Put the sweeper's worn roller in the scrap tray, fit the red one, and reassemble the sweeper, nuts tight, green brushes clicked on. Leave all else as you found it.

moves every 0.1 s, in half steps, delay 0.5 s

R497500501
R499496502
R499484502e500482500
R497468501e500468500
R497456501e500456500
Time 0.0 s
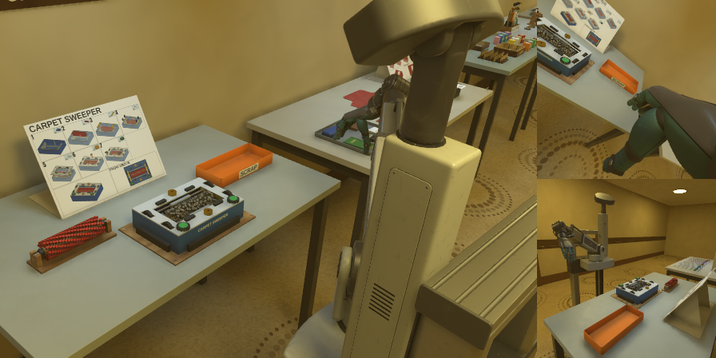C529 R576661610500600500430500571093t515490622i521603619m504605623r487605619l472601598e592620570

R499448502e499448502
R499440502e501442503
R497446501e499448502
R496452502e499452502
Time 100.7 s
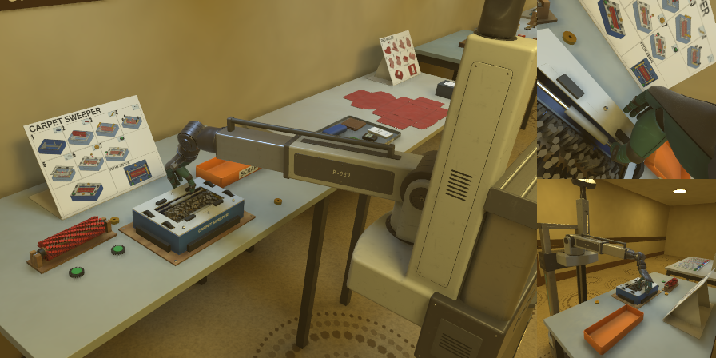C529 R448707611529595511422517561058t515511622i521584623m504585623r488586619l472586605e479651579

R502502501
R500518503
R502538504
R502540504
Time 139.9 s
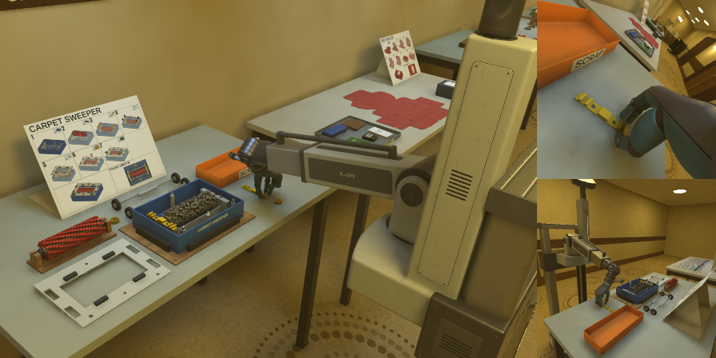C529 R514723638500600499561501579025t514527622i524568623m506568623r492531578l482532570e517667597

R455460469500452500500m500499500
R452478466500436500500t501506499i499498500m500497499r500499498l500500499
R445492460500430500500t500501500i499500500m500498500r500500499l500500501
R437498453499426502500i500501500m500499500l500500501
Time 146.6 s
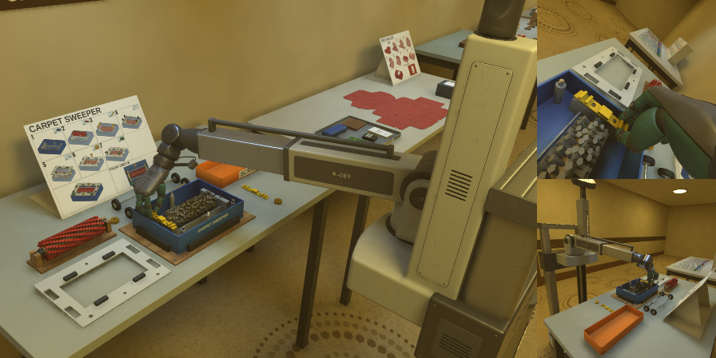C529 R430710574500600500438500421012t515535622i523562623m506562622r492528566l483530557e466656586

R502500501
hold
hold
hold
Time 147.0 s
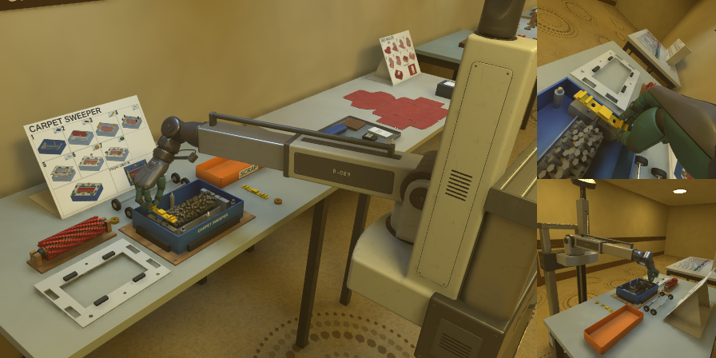C529 R430704574500600500438500421012t515535622i523562623m507561622r492528564l483531557e466651586

R511484512
R526470525
R553478549
R576492568500498500500
R589498580
R592500583
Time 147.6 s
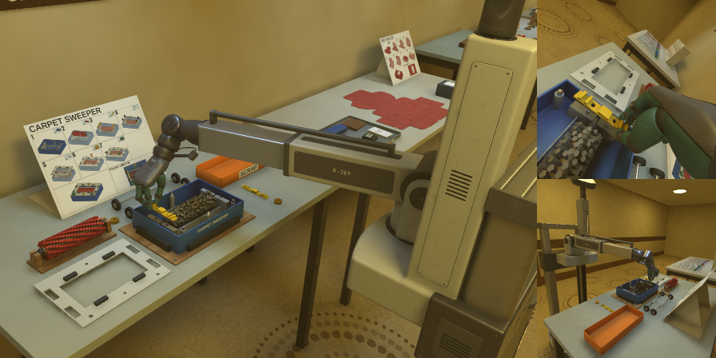C529 R430703574500600500438500421012t515535622i523562623m507561622r492528564l483531556e467650587

R592502583503500500500
R592500583
R594500584503500500500
R592500583504498501500
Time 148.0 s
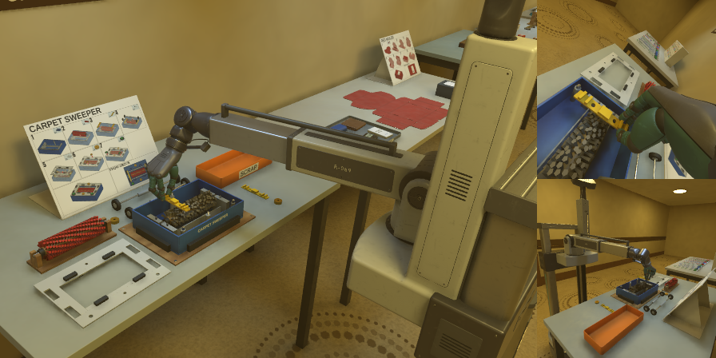C529 R443699586500600500439500421012t515535622i523562623m507561622r492528564l483531556e480648597

R592502583
R591502582504500498500
R591502582503500497500
R588508579501500496500
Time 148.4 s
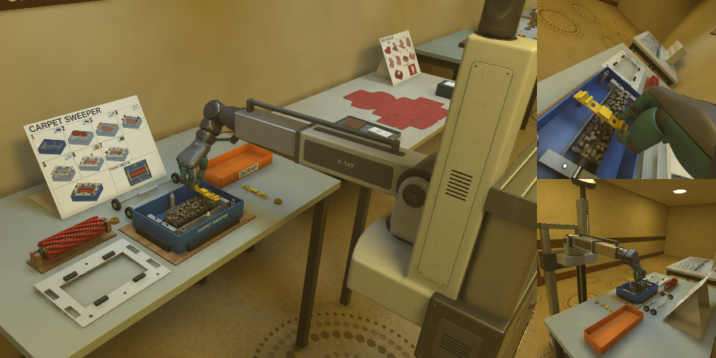C529 R463699603499600501439500421012t515535622i523562623m507561622r492528564l483531556e498648611

R570536566
R552566550498500496500
R527586526498500496500t501511496i500496499m499494497
R508590509498500496500
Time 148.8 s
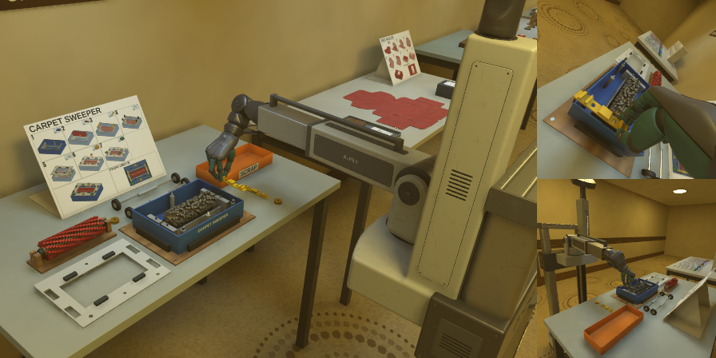C529 R485700623498600504439502421012t515535622i523562623m507561622r492528564l483531556e515648625

R500576503
R499558502
R500534500
R500516500t501508497i500497499m500496498r500500499
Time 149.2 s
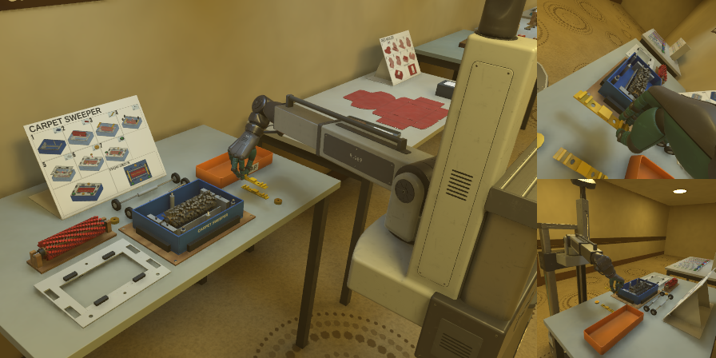C529 R497709633500600503439502421012t515535622i523562623m507561622r492528564l483531556e524658635

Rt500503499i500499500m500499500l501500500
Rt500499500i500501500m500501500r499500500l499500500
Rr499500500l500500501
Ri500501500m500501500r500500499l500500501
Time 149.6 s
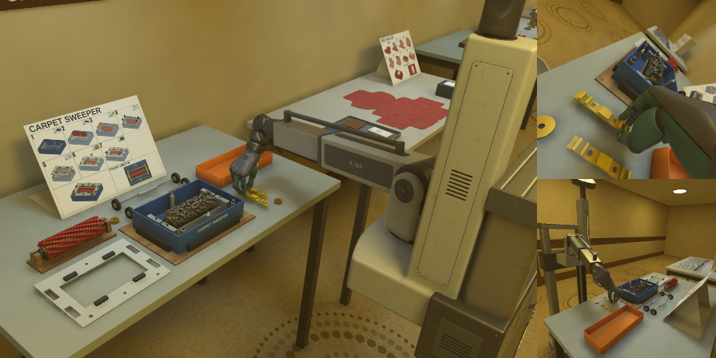C529 R497725634501600502439503421012t515534622i524562623m506561622r492528564l483531556e523669636

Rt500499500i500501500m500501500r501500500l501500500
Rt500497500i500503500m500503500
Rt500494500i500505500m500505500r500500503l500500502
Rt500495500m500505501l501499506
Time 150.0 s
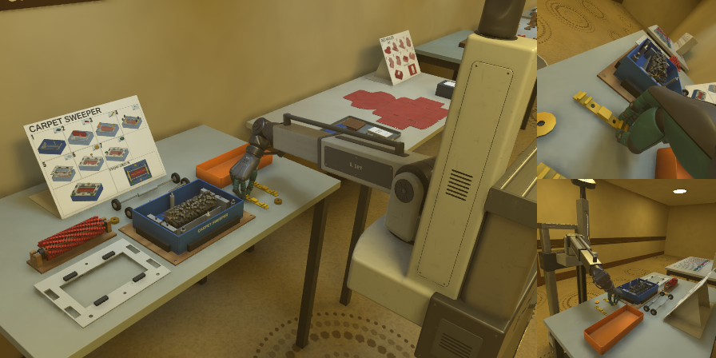C529 R497726634501600502439503421014t515533622i524562623m506562622r491528564l482531556e523670636

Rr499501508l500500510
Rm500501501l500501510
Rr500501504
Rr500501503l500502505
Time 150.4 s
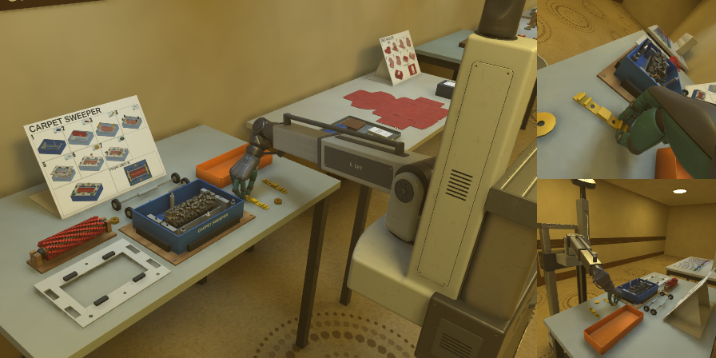C529 R497726634501600503439503421019t515531622i524565623m506564622r492528564l482531556e523669636

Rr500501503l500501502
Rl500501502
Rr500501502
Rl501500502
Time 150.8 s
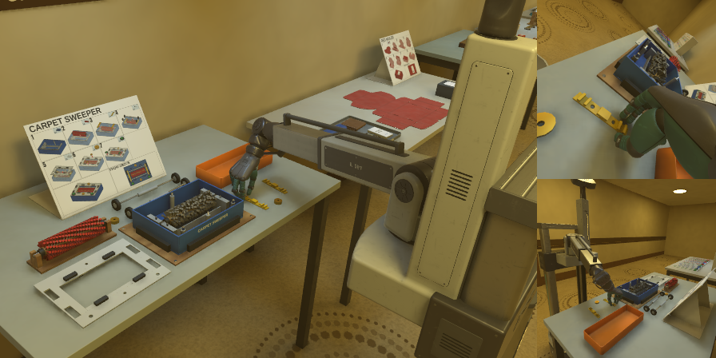C529 R497726634501600503439503421026t515527622i524568623m506568623r491529573l482531566e523669636

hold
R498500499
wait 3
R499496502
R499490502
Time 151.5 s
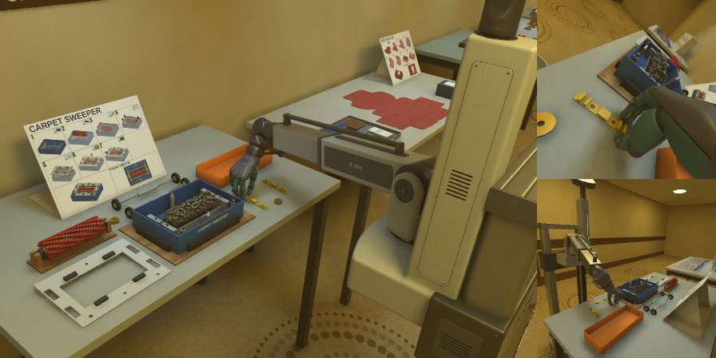C529 R497726633501600502439503421026t515527622i524568623m506568623r492531578l482532570e523669636

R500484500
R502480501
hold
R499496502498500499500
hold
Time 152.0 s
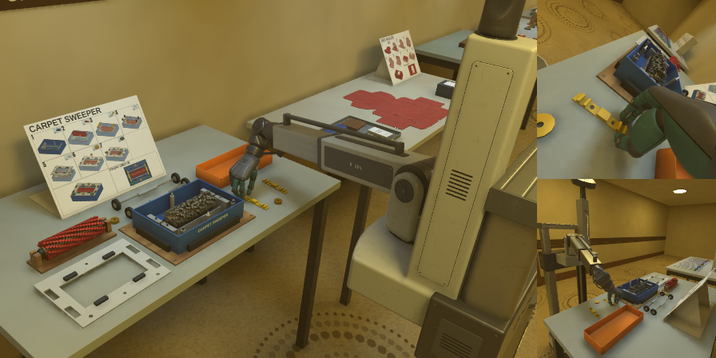C529 R497725633501600503439503421026t515527622i524568623m506568623r492531578l482532571e523669635

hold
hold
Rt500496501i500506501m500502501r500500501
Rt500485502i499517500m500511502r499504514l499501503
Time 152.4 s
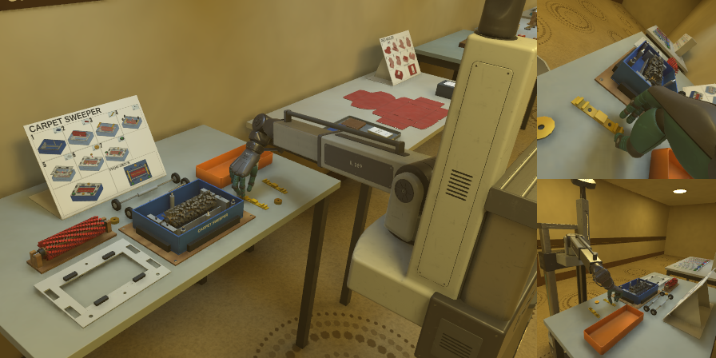C529 R497722633502600502439503421026t515527622i524568623m506568623r492531578l482532571e523666636

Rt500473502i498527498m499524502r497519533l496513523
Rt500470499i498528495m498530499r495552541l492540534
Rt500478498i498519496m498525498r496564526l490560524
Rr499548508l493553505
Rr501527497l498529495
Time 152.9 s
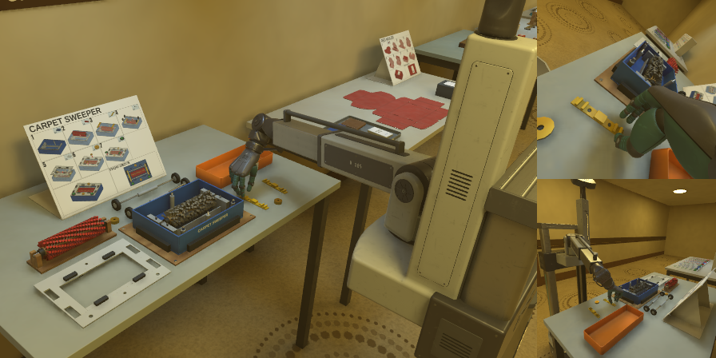C529 R497722633502600502439503421031t515524623i524572624m506570624r492531580l482532571e523666636

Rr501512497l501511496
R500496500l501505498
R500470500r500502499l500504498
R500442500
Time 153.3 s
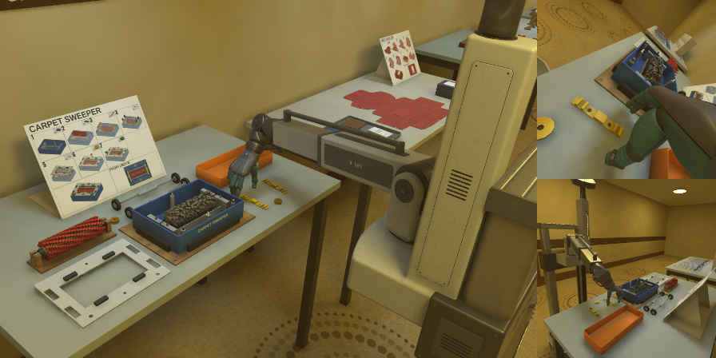C529 R497722633502600502439503421093t515493623i522602620m504602624r487588623l472580606e523666636

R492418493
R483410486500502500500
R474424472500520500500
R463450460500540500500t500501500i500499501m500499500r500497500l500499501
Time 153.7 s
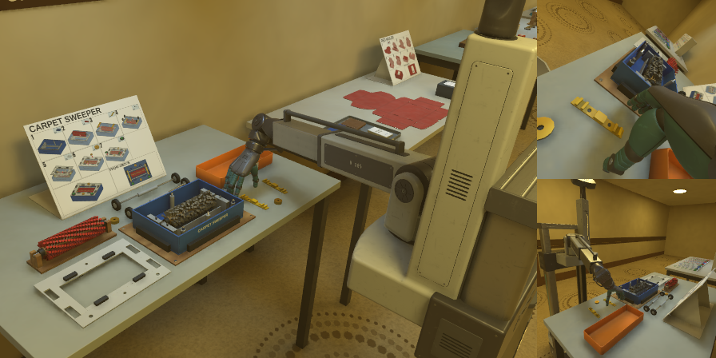C529 R497721633502600502439503421093t515490622i521603619m504605623r488606619l472600599e523664636

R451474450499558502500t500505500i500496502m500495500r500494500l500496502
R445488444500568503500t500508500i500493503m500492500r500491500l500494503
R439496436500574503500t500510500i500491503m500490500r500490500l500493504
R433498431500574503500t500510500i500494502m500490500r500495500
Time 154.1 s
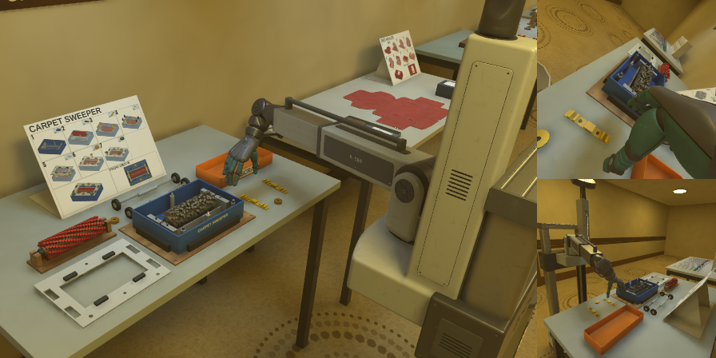C529 R495704631502600502437503422093t515490622i521603619m504605623r488606619l472602598e522649631

R431500430500574503500t500503500m500499500r500496500l500496502
R431500427500574503500t500499499m500501499r500499500l500501500
R433502428500574503500t500501500i500497501m500498500r500497500l500499500
R431502430502574504500t500501500i500499500m500499500l501498501
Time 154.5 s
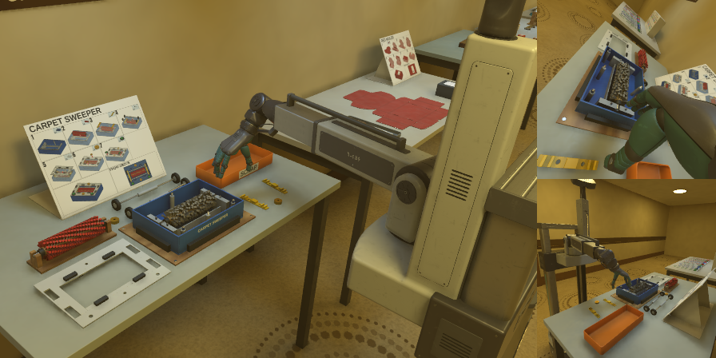C529 R484698620503600501410503457086t515497622i521598621m504599623r488597619l472597601e521646611

R437502435502574504500t500506500i500497500m500498500
R445504444500570503500t500501500i500498500m500498500l500501500
R459522459500546503500t500502500l500499500
R473538474502518501500t500499500
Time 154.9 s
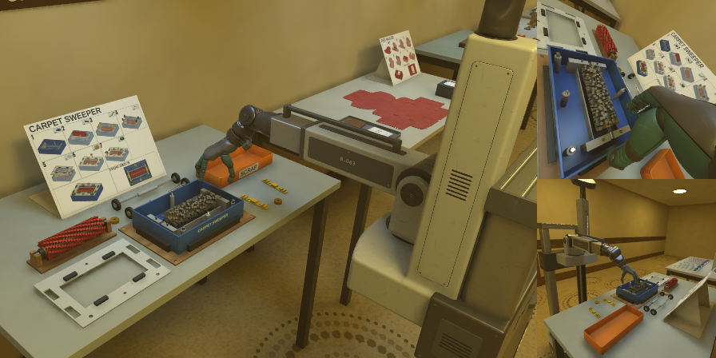C529 R468698603502600500402502518076t515502622i521593622m504594623r488592619l472593603e514646586

R486530488i500499501l500499500
hold
Ri500501500
Ri500501500
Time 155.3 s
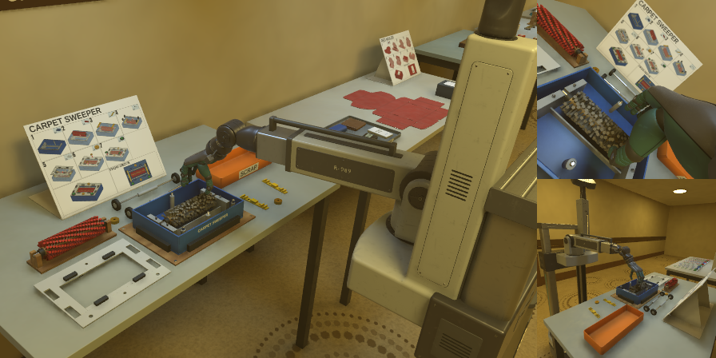C529 R457699591501600499419501558070t515505622i521590622m504591623r488591619l472592603e503648565

R500502503500502500500
Rt500501500
R502510501
R502526501
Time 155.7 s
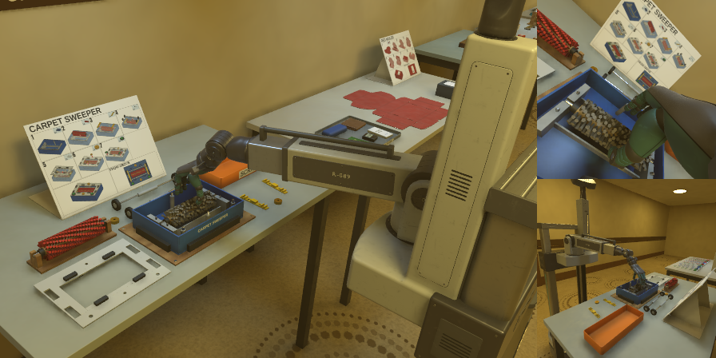C529 R455704589500600500421500561070t515505622i521589623m504591623r488591619l472591603e501651563

R502540501499500502500
R502544501
R502538501
R500528503
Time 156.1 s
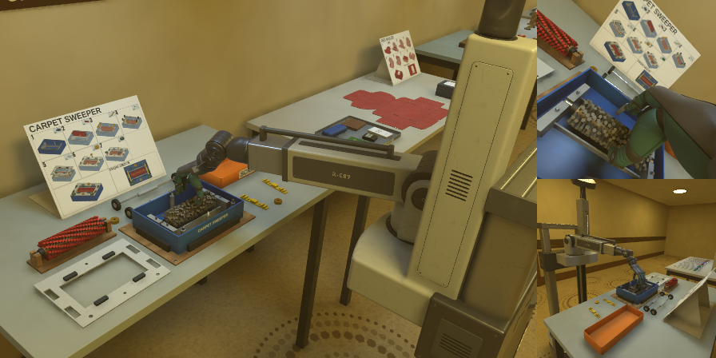C529 R455704589500600500422500562070t515505622i521590623m504591623r488591619l472591603e501652563

R500518503
hold
hold
Rt500501500i500498500m500498500r500498500l500505498
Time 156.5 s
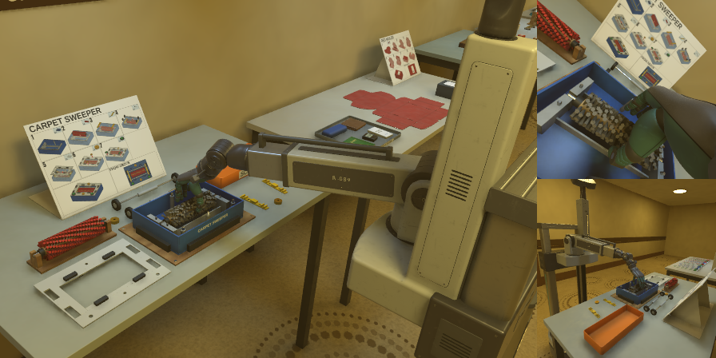C529 R455713588500600500422500562070t515505622i521590623m504591623r488591619l472591603e501659563

Rt500505500i500495500m500495500r500495500l500503499
Rt500508500i500492500m500492500r500491500l500499501
Rt500511500i500490500m500490500r500490500l500496502
Ri500493500m500489500r500490500l500495502
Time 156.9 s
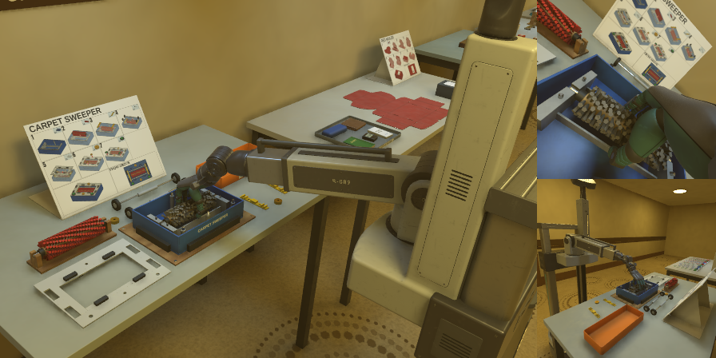C529 R455716589500600500422500562070t515505622i521590623m504591623r488591619l472591603e501661563

Rt500498500i500499500m500495500r500495500l500493502
Rt500500499i500497500m500500499r500499500l500492502
Rt501511498i500492500m500498499r500499500l500490502
Rt501520497i500488500m500496499r500498500l501492502
Rt501520497i500488499m500494499
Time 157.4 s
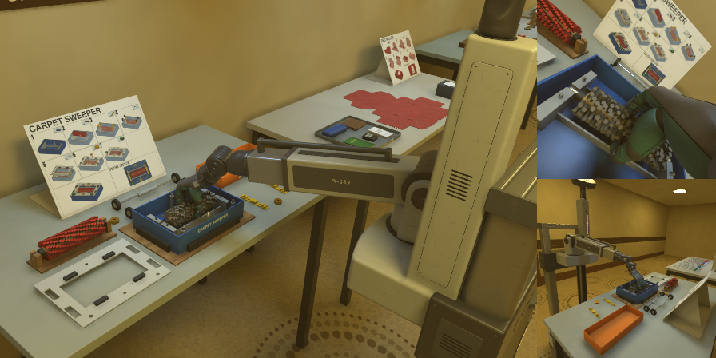C529 R455716589500600500422500562053t515513622i521581623m504581623r488581619l472591604e501661563

Rt501522496i499485499m500491499r500497500l500497501
R500494503l500499500
R502488501
R502480501l500498500
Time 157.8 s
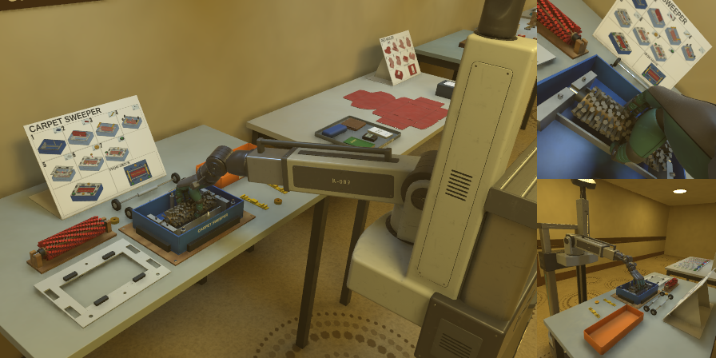C529 R455716589500600500422500562052t515513622i521580623m504580623r488580620l472580606e501661563

R502472501
R502460501
R500452503t501523495i500486498r500497499l500498500
R500442503
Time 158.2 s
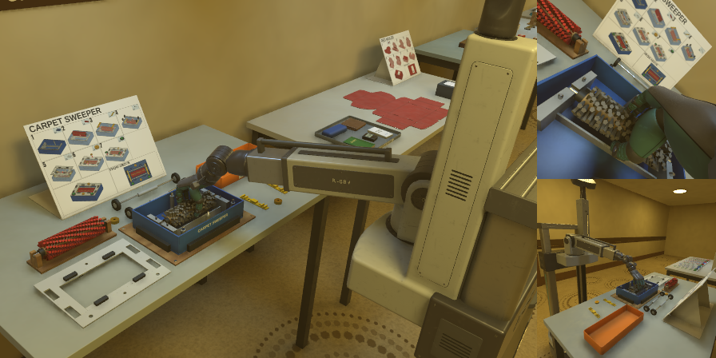C529 R455715589500600500422500562051t515513622i521579623m504579623r487580620l472577607e501660563

R500442503
R500462503
hold
hold
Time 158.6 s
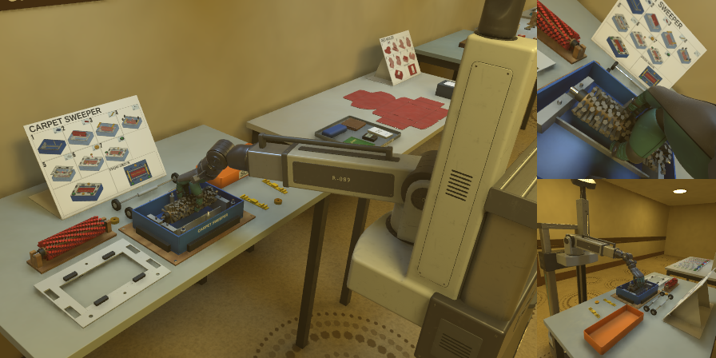C529 R455708588500600500422500562051t516513623i521579623m504579623r487579620l472576607e501653563

Rt499522495
hold
hold
hold
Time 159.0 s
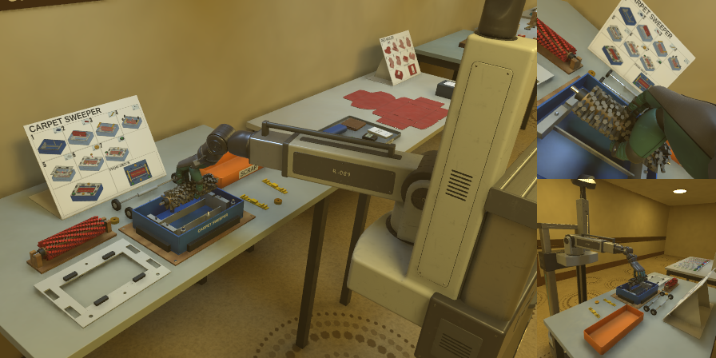C529 R455698589500600500422500562051t516513623i521579623m504579623r487579619l472575607e502647563

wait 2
R509498529502500501500
R518498561
R528496590503500503500t498522495
R533496608505500504500
R535496618505500504500
R535496621505498504500
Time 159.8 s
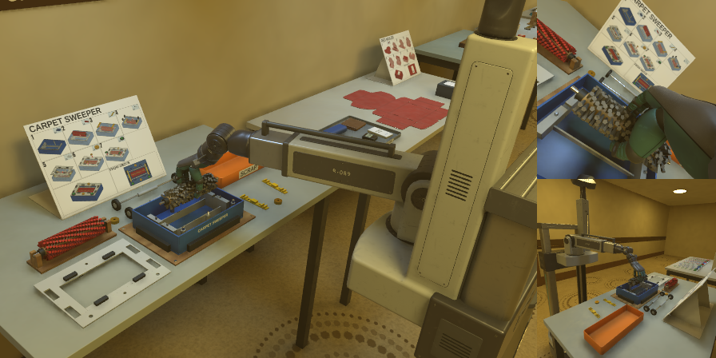C529 R456698591499600500422499562051t516513623i521579623m504579623r487579619l472575607e502647565

R535496621506498505500
R537496619506500505500
R537496617505500504500
R535496618505500504500
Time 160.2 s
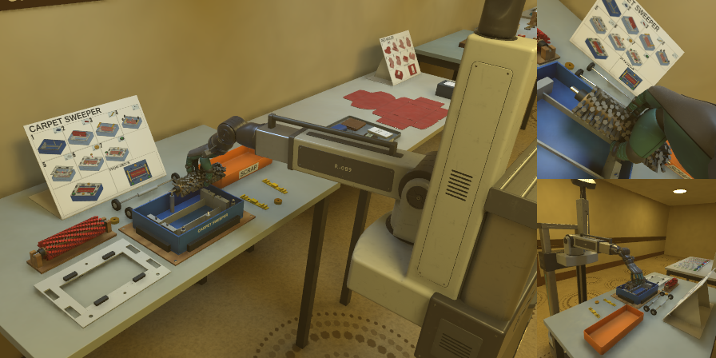C529 R462698612497600502422496562051t515513623i521578623m504579623r487579619l472576607e508647582

R535496618505500504500
R537496619505500504500
R537496619506500505500
R535498618506500505500
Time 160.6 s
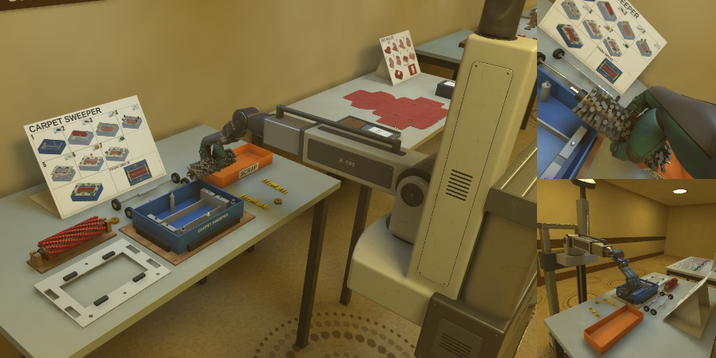C529 R470697638493600506421491561051t515513623i521578623m504579623r487579619l472576607e514648603

R533508614505500504500
R531522604505500504500
R520540568t497522495r501498500
R509550532
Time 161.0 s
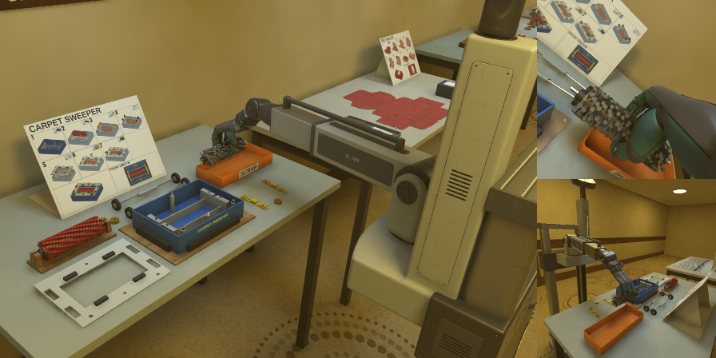C529 R478696667489599509421486560051t515513623i521578623m504579623r487579619l472576607e521649625

R502536510
R502512501
hold
hold
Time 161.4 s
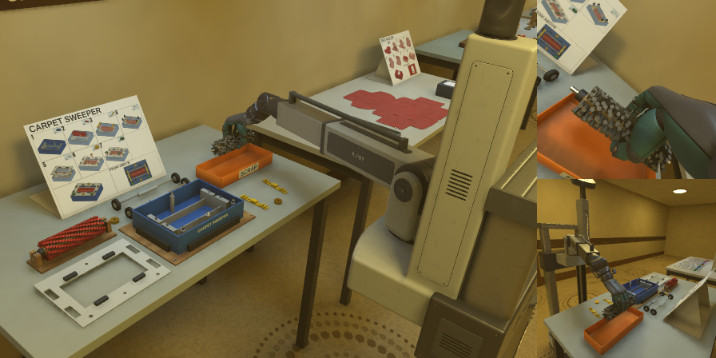C529 R483701685487599511421483559051t515513623i521578623m504579623r487579619l472576607e526654644

hold
Rt500522495
R498498499
R497498497
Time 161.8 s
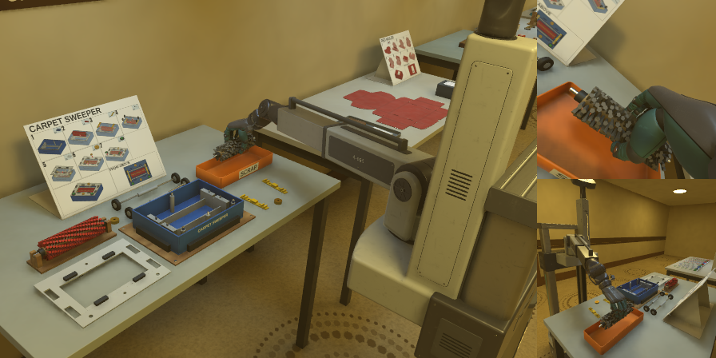C529 R484706686487599511421483559051t514513623i521578623m504579623r488580619l472576607e526658645

hold
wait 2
R502516501497500503500
R500532503496502505500
R500544503
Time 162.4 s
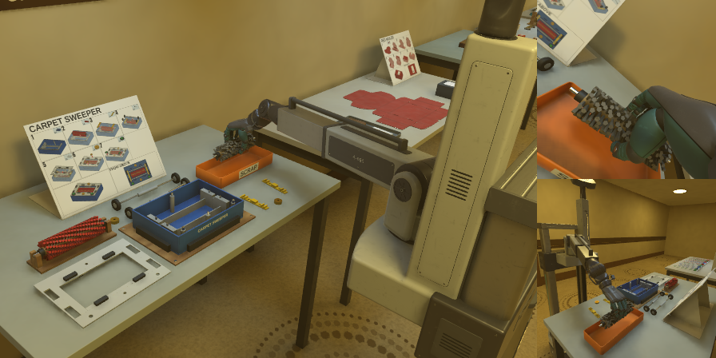C529 R484706686487599511421483559051t514513623i521578623m504579623r488580619l472576607e526658644

R500546500
R500542500
R500534500
R500524500
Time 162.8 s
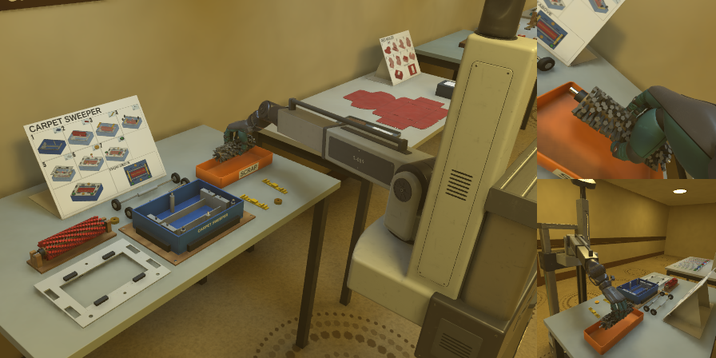C529 R484709686486598510422483560051t514513623i521578623m504579623r488580619l472576607e526661645

R500516500t500517497i500490499m501495499r500498500l501497500
R500508500t500506500i500497500m500498500r500499500l500499500
Rt500499500i500501500m500501500r500501500l500501500
hold
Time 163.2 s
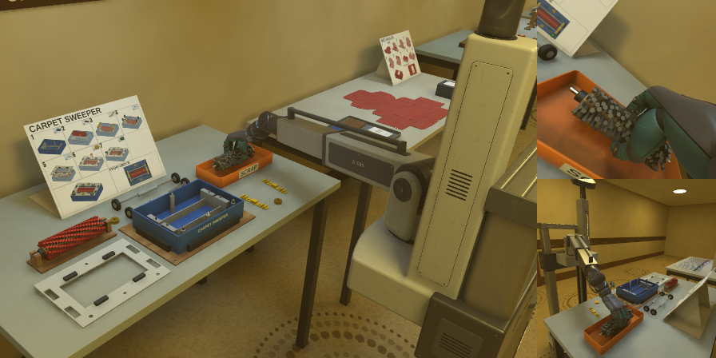C529 R484719686485598510422482560051t514513623i521578623m504579623r488580619l472576607e526669645

Ri500501500m500501500r500502500l500502500
Rt499500500i500501500m500501500
Rt499497500i500503500m500503500r500503500l500503500
Rt500494499i500507500m500507500r500506500l500506499
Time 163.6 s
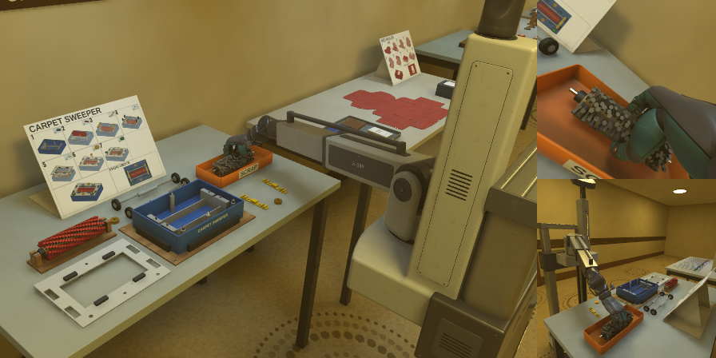C529 R484721686485598510422482560053t515511623i521579623m504579623r488580619l472576607e526671645

Rt500494499i500508500m500508500r500508500l500509498
Rt500497500l500509497
Rt501500500i500502500l500507498
Rt500501500
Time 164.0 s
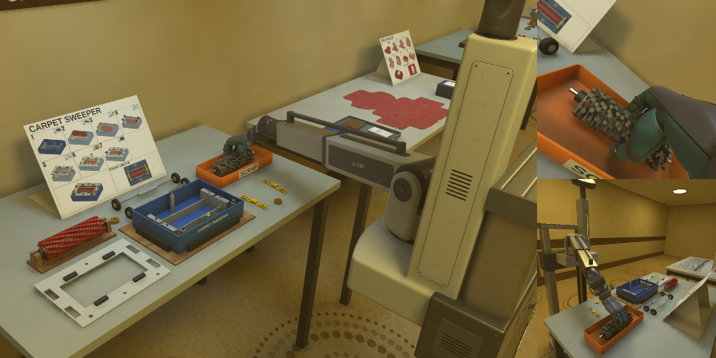C529 R484721686485598510422482560056t515510623i521581623m504582623r488582619l472579607e526671645

Rl500501500
Rt500501500
hold
hold
